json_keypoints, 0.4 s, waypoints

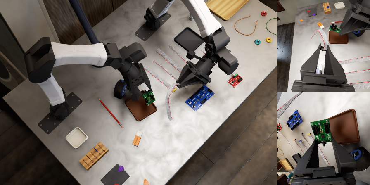R 307 -31 97, 41 23 -88, -37 -84 -39, 39. L 394 56 156, -12 -84 -52, -91 30 -28, 16. Camera 684 -456 1246, -31 32 -90, 75 66 -3
{"right": {"points": [257.9, -58.5, 203.2, 317.6, -6.1, 108.5, 295.5, -55.7, 85.5]}, "left": {"points": [408.3, 157.4, 218.9, 376.9, 61.7, 151.2, 410.1, 50.6, 161.3]}}

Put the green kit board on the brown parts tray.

{"right": {"points": [257.9, -58.5, 203.2, 315.7, -10.3, 106.6, 297.4, -51.5, 87.5]}, "left": {"points": [391.1, 99.8, 225.9, 348.5, 8.4, 159.4, 371.1, -3.4, 166.5]}}
